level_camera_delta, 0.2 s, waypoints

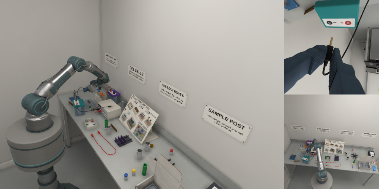R -504 800 1573, -81 59 -1, 0 -2 -100, 11. Base. Camera 1920, 4 45 89, 100 -8 0

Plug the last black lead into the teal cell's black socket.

R461519505499496510489 B500500500
